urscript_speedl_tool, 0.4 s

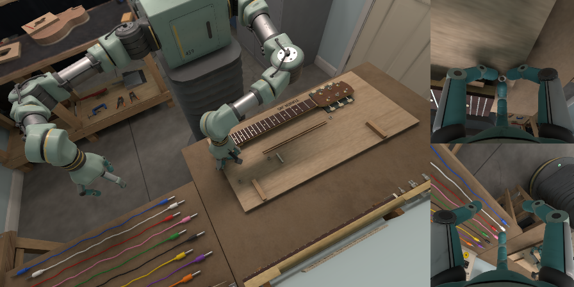R -446 575 243, 0 100 0, 70 0 71, 80, tips 0 -48 147, 42 24 147, -42 24 147. L -79 725 371, 0 100 0, -34 0 -94, 18, tips 0 17 132, 15 -8 132, -14 -8 132. Base. Camera 739, -14 84 52, 99 16 0

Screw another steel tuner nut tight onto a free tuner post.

speedl(in_tool([0.000, 0.000, 0.000, 0.00, 0.00, 0.00]), a=5) # right
rq_move(112) # right
set_thumb([0.000, 0.000, 0.000]) # right
set_index([0.000, 0.000, 0.000]) # right
set_middle([0.000, 0.000, 0.000]) # right
speedl(in_tool([-0.002, 0.000, 0.001, 0.00, 0.00, 0.00]), a=5) # left
rq_move(245) # left
set_thumb([0.000, -0.010, 0.000]) # left
set_index([-0.008, 0.006, 0.000]) # left
set_middle([0.010, 0.006, 0.000]) # left
set_base([0.000, 0.000, 0.000])
